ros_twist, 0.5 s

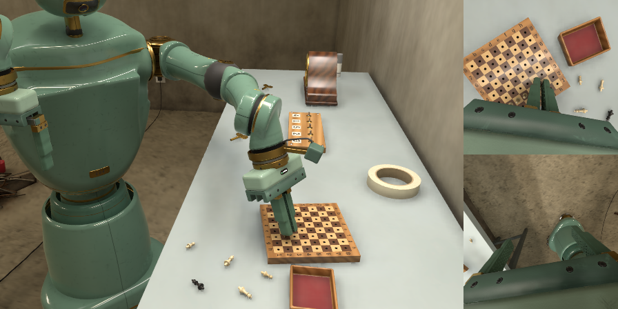R 485 -227 967, 0 0 -100, -77 -64 0, 110. L 793 133 841, 36 6 -93, 16 -99 -1, 5. Camera 1190 -290 1283, -71 53 -46, 60 80 -1

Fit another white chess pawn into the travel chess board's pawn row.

right_twist: {linear: {x: 0.000, y: 0.000, z: 0.000}, angular: {x: 0.00, y: 0.00, z: 0.00}}
right_gripper: {position: 0.110}
left_twist: {linear: {x: -0.001, y: 0.001, z: -0.005}, angular: {x: 0.00, y: 0.00, z: 0.00}}
left_gripper: {position: 0.000}
